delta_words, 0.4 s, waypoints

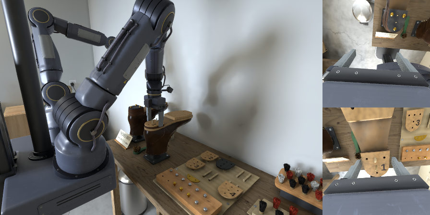R -32 279 762, 0 100 0, 62 0 -78, 82. L -270 133 978, 0 100 0, 63 0 -78, 110. Base. Camera 473, 0 27 96, 100 0 0

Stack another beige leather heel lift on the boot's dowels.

R right 7 up 46 away 1 L right 0 B500500500
